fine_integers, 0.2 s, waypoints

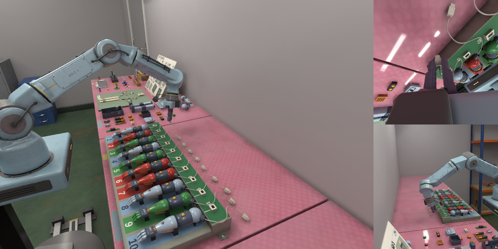R 647 129 52, -25 -22 -94, -49 -81 32, 11. Base. Camera 360 -822 492, 33 84 -44, 92 -38 -3
64742,12887,5153,27351,-7912,-2622,1080,0,0,0

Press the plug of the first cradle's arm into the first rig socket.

64003,13192,5553,28072,-6594,-4216,21,7,-28,-1
